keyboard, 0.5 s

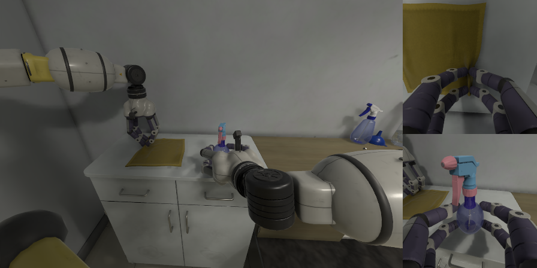R 83 355 509, -14 35 92, 99 0 15, 50, tips 30 -38 233, 29 38 233, -29 44 234, -29 -44 234. L -306 400 712, 0 100 0, -100 0 -1, 0, tips 30 9 234, 29 -16 234, -29 -15 235, -29 12 235. Camera 430, 0 46 89, 100 0 0

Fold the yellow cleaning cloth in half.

R> x15 L> d49 r52 w3 x1
